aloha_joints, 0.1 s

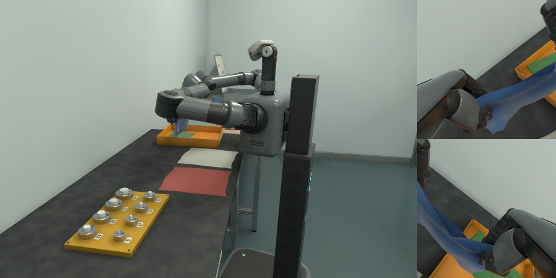R joints 90 88 -76 129 84 -59 52, 542 -156 177, -6 5 -100, 96 29 -4, 0, tips 18 33 123, 24 47 124, 6 49 125, -12 45 119. L joints 87 59 -66 132 68 -93 101, 498 25 178, -2 -8 -100, -99 -16 3, 0, tips 18 -45 120, 25 -60 125, 6 -59 123, -13 -56 121. Torso joints 565. Base. Camera -244 1351 523, 37 -88 -28, -92 -39 2
[1.518, 1.035, -1.150, 2.300, 1.181, -1.620, 1.760, 0.00, 0.018, -0.045, 0.120, 0.025, -0.060, 0.125, 0.006, -0.059, 0.123, -0.013, -0.056, 0.121, 1.575, 1.537, -1.328, 2.259, 1.461, -1.034, 0.907, 0.00, 0.018, 0.033, 0.123, 0.024, 0.047, 0.124, 0.006, 0.049, 0.125, -0.012, 0.045, 0.119, 0.565, 0.000, 0.000, 0.000]

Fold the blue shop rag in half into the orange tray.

[1.559, 0.902, -1.171, 2.225, 1.177, -1.662, 1.817, 0.00, 0.019, -0.058, 0.113, 0.024, -0.046, 0.119, 0.006, -0.056, 0.122, -0.013, -0.055, 0.121, 1.543, 1.630, -1.314, 2.249, 1.534, -1.008, 0.779, 0.00, 0.020, 0.057, 0.114, 0.022, 0.033, 0.116, 0.006, 0.040, 0.121, -0.012, 0.045, 0.119, 0.565, 0.000, 0.000, 0.000]
